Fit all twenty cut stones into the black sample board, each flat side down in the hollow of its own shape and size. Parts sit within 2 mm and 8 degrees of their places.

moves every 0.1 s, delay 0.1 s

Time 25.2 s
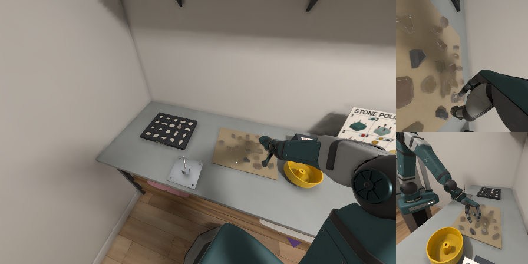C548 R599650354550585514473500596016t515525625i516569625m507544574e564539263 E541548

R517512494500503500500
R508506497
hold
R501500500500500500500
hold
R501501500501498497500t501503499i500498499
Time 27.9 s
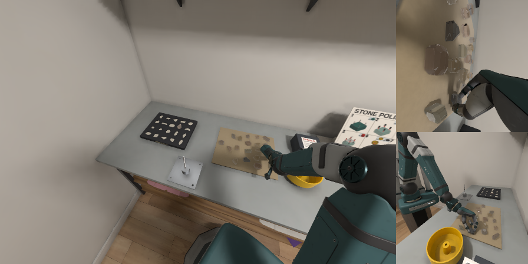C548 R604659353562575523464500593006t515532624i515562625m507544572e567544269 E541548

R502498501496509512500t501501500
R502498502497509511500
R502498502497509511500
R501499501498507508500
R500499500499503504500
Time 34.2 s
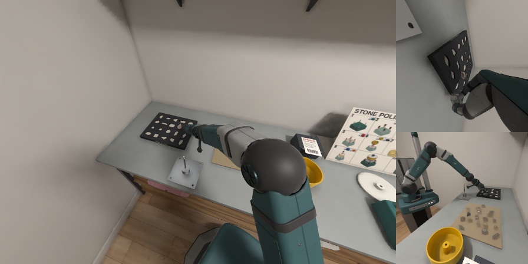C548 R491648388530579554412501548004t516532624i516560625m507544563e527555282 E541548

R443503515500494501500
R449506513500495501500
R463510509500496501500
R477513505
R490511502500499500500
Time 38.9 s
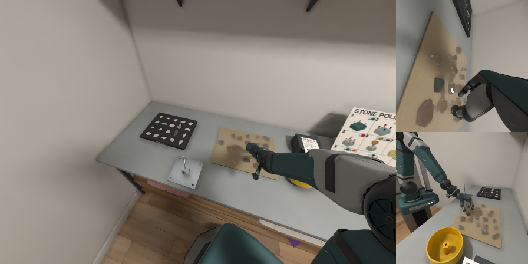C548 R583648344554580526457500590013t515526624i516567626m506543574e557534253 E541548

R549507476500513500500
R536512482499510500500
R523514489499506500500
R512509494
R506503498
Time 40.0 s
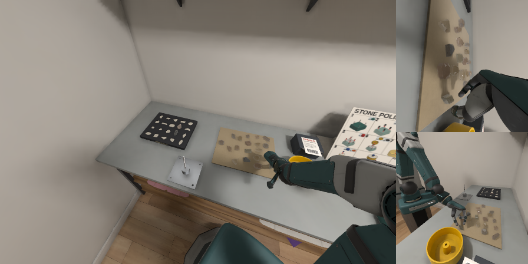C548 R599653336557581517471500596013t515526624i516567626m506543574e563536255 E541548

R500514500
R499511500
R499506499
R500502499
hold
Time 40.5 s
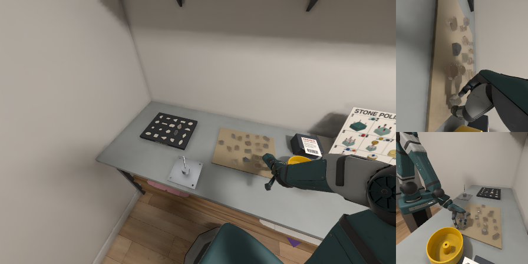C548 R599659336557581517471500596013t515526624i516567626m506543574e564538259 E541548

hold
Rt500504501i500494500
R500500500
R500501501t500504500i500494500
Rt500506500i501494500
R500500500t500504499i500496499
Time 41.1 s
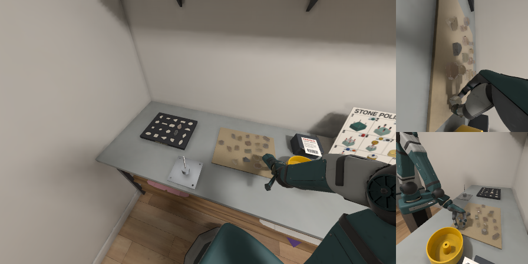C548 R599659336557581517471500596008t515529625i516562626m506543574e564538260 E541548

Rm500500499
Rm500500498
R501500500499504504500
R501499501498508509500m500500498
R502498502497510511500
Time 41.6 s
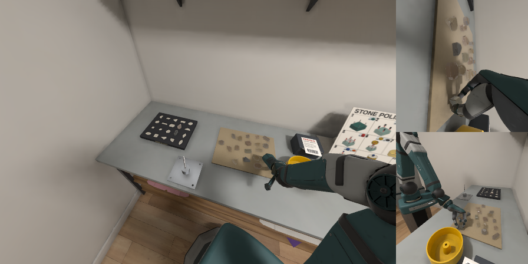C548 R599659336555582515473500596007t515530625i515561626m506543572e564538259 E541548

R502498502498510511500
R502499501498511511500
R502499501499512511500
R502499501499512511500
R502499501499512511500
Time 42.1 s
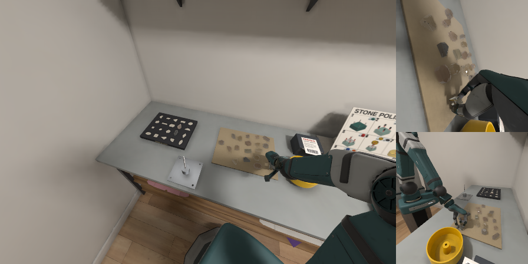C548 R599659336536593502495500600007t515530625i515561626m506543571e565537258 E541548

R502499501500512510500
R502500500501512510500
R502500500501512509500
R502500500501511508500
R501500500501507505500
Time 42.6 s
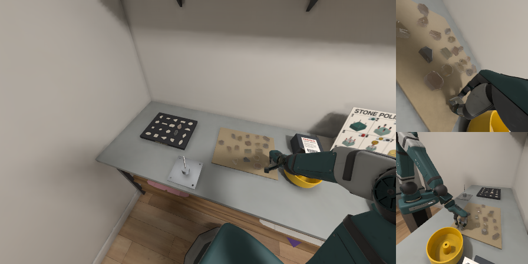C548 R599659336520598497516500599007t515530625i515561626m506543571e566538259 E541548

hold
hold
hold
R499489500t501505499i501496499m500500499
R496479501500499500500t501508498i501492498m500500497
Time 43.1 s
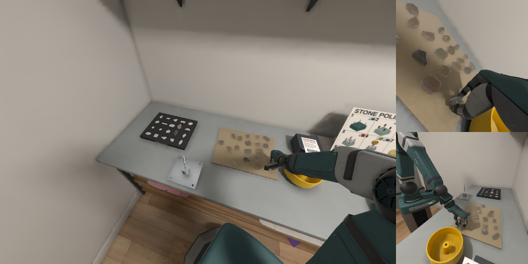C548 R599659336515599497522500598007t515530625i515561626m506543571e566538259 E541548

R482475507500495500500t501509498
R466478515500490499500t501510497i501491497m500500497
R453485521500487499500m500500497
R446492524500485499500m500500497
R441497525500484499500t501509498m500500497
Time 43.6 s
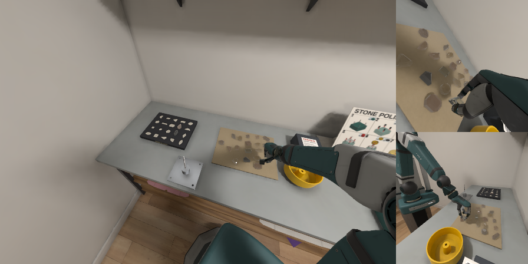C548 R584648343517599499506500600006t515531624i515561626m506544567e558535254 E541548

R439500526500484499500
R439500526500485499500m500500497
R438500526500485500500
R438500525501486500500
R438501525501486499500m500501499
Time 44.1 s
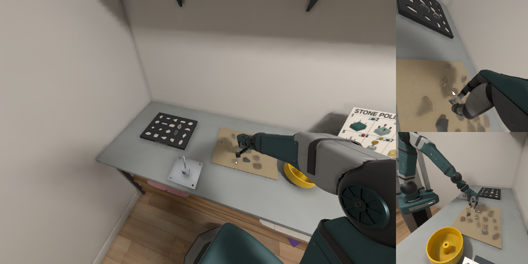C548 R553647358519598504478501597006t515531624i515561625m507544563e551538262 E541548

R438501525501486499500
R438500525501487500500
R439500524501488500500
R439500524501488500500
R439501525501489499500
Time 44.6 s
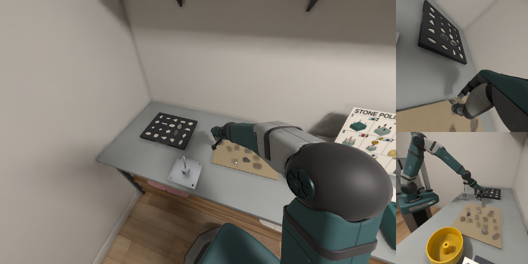C548 R522647371519598509455501589007t515531624i515561625m507545563e541545273 E541548

R439501525501489499500
R439501525501490500500
R440501524502491500500
R444504522502491500500
R451506519501492500500
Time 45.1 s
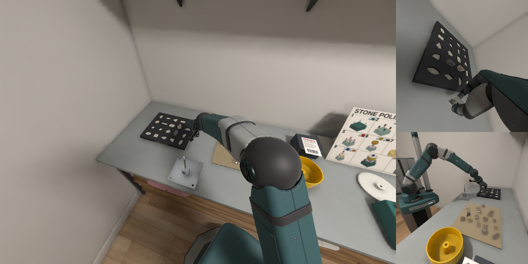C548 R491648386519597514439501579007t515531624i515561625m507545563e528558285 E541548

R465511514501495500500
R480514508501497500500
R490511503
R496506501
R499502500
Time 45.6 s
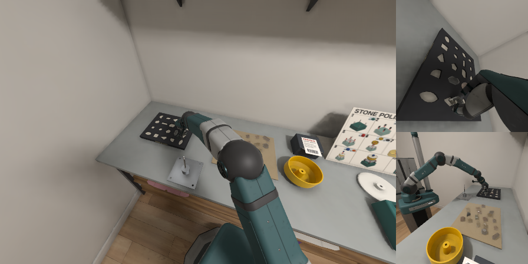C548 R478653391519597516433501575007t515531625i515561625m507545563e523566290 E541548

hold
hold
hold
R501502500501500500500
R501505500501499500500
R501505500
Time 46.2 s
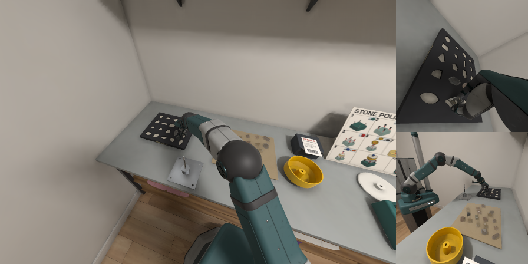C548 R478654391518597516433500575007t515531625i515561625m507545563e523566290 E541548

R500504499
R500504499
R500503500
R500502500
hold
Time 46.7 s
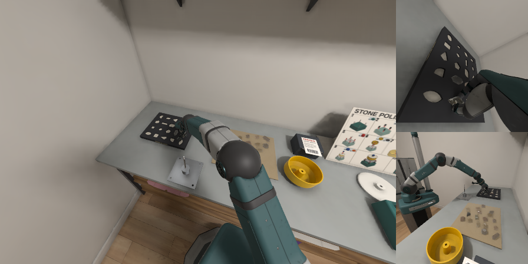C548 R478656391518597517433500574007t515531624i515561625m507545563e523567290 E541548

hold
Rt500504499i501496499
R501501500t501500500i500499500
Rt500498500i500502500
Rt500496500i499504500
Rt500495500i500505500
hold
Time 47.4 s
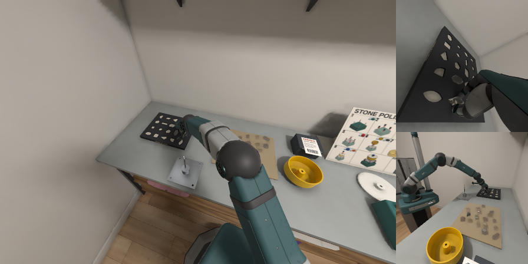C548 R478656391518597517433500574010t515529624i515563626m507545563e523567290 E541548

Rt500496500i500503500
hold
hold
R500500500t501498500i500502500
R500494500
R500484500
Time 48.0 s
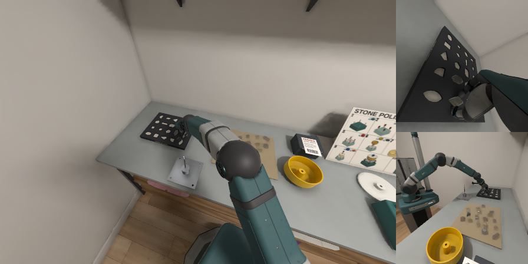C548 R478656391519597517433500574016t515524624i515567625m507545563e523567290 E541548

R508474495500501500500t500502500m500499504
R520468488500503500500m500498507
R534470480499505501500m500498508
R544478473499507501500i500499500m500500503
R551487470498508501500m500500502
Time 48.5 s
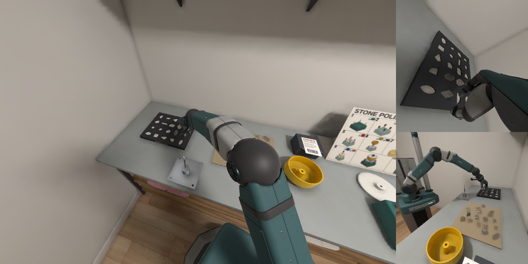C548 R488643385518597516437499578014t516526624i515568625m507543570e530552280 E541548

R554494468498509501500m500500502
R556498468498510501500m500499503
R556499467498510501500m500500502
R556499467498511501500m500500502
R556500467499511501500
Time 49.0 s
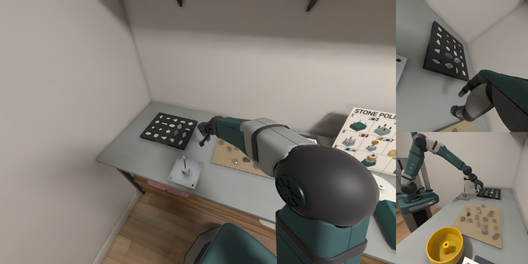C548 R516640366518598511452499588014t516526624i515567625m507542572e542539264 E541548

R556500467499512501500m499501502
R556500467498513501500
R557500466498513501500
R557500466499514501500
R557500465499515501500
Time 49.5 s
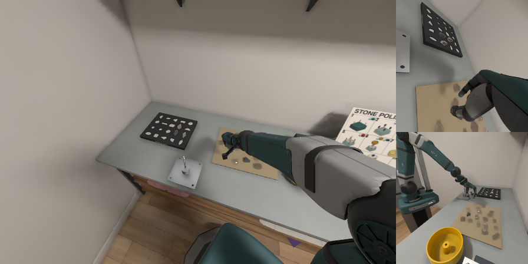C548 R545640347517598505473499596014t516526624i515567625m506543574e550532247 E541548

R556500465499516501500
R556500465499516501500
R556500464499517501500
R557500462499518501500
R557500461499519501500
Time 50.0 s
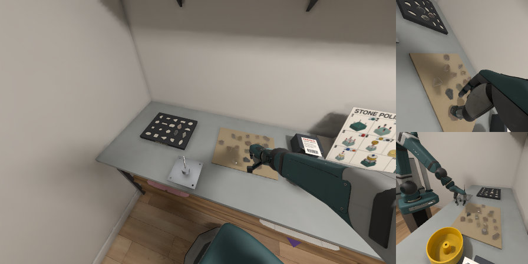C548 R572640328514599500503499600014t516526624i515567625m506543574e553530232 E541548

R556500461500520501500
R556500461500521501500
R556500460500521501500
R556500458500521501500
R555500457500521500500
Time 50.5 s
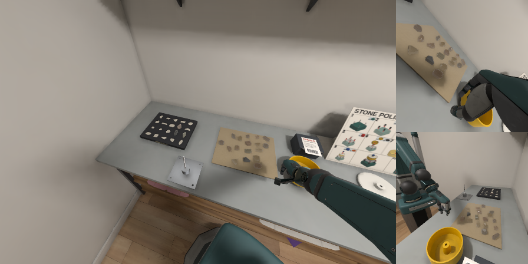C548 R596640310511599496536500593014t516526624i515567625m506543574e551530225 E541548

R554500456500522501500
R554500455500522501500
R554500454500522500500
R554499454500521500500
R553499453500521500500
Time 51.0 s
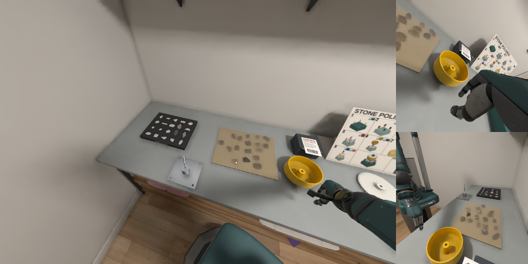C548 R625640285505600494573500569014t516526624i515567625m506543574e551530226 E541548

R552500452501521500500
R551500451501520500500
R550500451500519500500
R550500450500518500500
R549500450501517499500
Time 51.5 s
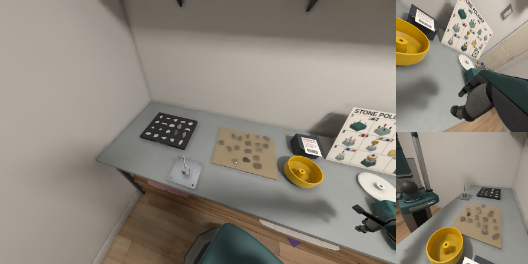C548 R648640265502600495591501541014t516526624i515567625m506543574e559530229 E541548

R548500450501516499500
R548500450501516500500
R547500449501515500500
R546500449501514499500
R546501450501513499500
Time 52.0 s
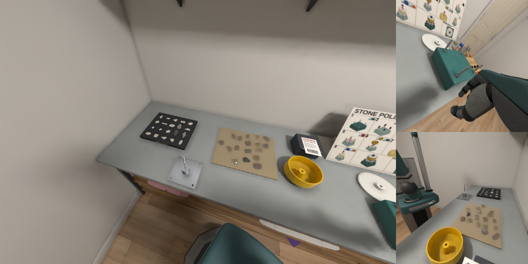C548 R672640240499600497599501512014t516526624i515567625m506543574e575533228 E541548

R545502452501512499500
R542504454501511499500
R533508462501508499500
R522512475500505499500
R512512486500503499500
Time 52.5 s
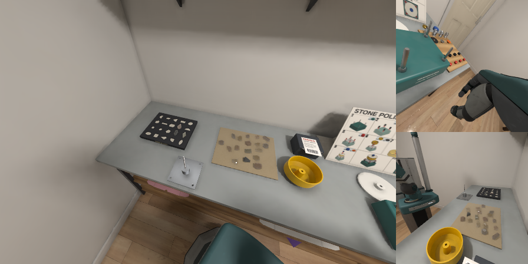C548 R695643216499600500600501491014t516526624i515567625m506543574e594542222 E541548

R504506493
R501501497
hold
hold
B498500502
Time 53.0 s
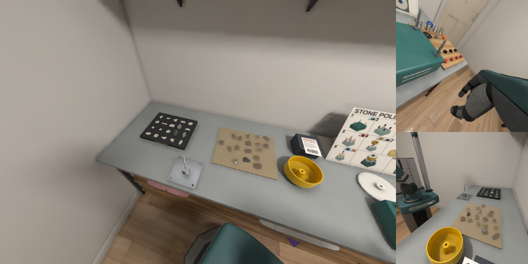C548 R697645214500600500599500489014t516526624i515567625m506543574e595542221 E541548

B494500508
B487500518
B479499528
R499499500 B472499537
R499499501 B466499544
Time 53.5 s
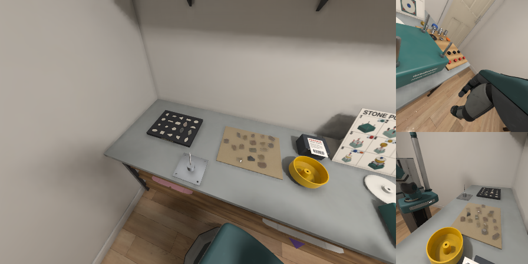C548 R697645214500600500599500489014t516526624i515567625m506543574e595542221 E541548

R500500501 B461498552
B456498560
B451497565
B446497570
R499500501 B443496574
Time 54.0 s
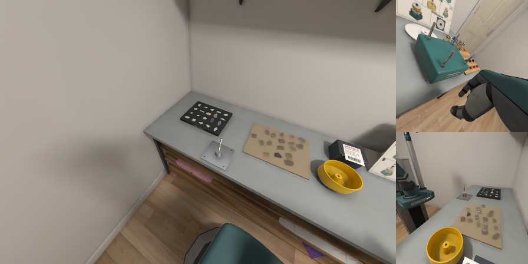C548 R697645214500600500599500489014t516526624i515567625m506543574e593542220 E541548

B441496578
B439495580
B439495580
B439495579
B440495578
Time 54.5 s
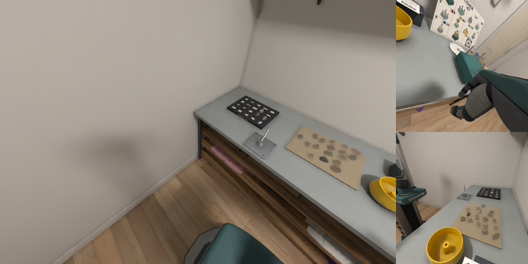C548 R697645214500600500599500489014t516526624i515567625m506543574e593542220 E541548

B442496576
B444496572
R501500500 B447496568
B452497563
B457497555
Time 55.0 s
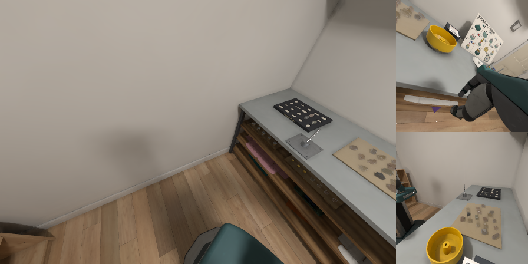C548 R697645214500600500599500489014t516526624i515567625m506543574e596542221 E541548

B463497549
B468498541
R501500500 B475498531
B482499523
R500501500 B489499514
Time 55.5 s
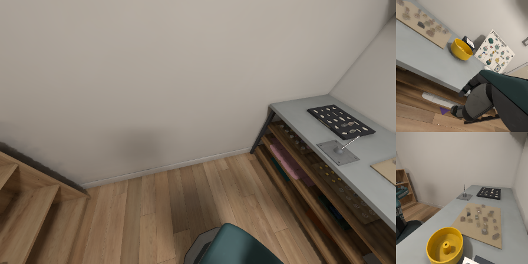C548 R697645214500600500599500489014t516526624i515567625m506543574e595542221 E541548

R500501499 B495499506
hold
hold
hold
hold
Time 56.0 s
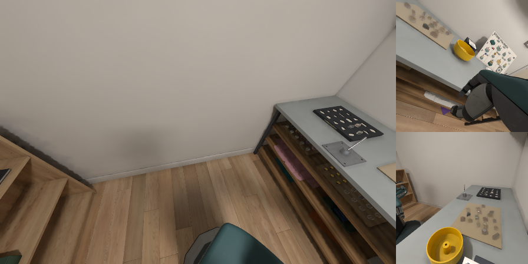C548 R697645214500600500599500489014t516526624i515567625m506543574e595542221 E541548

hold
hold
hold
hold
B500500500
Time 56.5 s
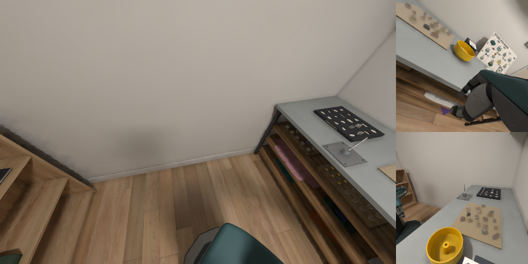C548 R697645214500600500599500489014t516526624i515567625m506543574e595542221 E541548

B504500500
B511500500
B519500503
B526500506
B534501508
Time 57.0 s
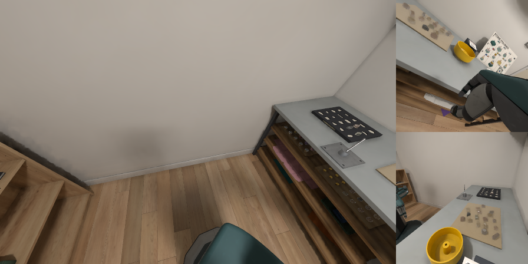C548 R697645214500600500599500489014t516526624i515567625m506543574e596542221 E541548

B541501509
B547501508
B552501507
B557501508
B562502507
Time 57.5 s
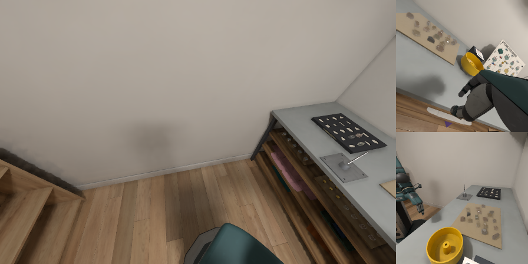C548 R697645214500600500599500489014t516526624i515567625m506543574e596542221 E541548

B565502507
B568501504
B570501503
B572501504
B571501504
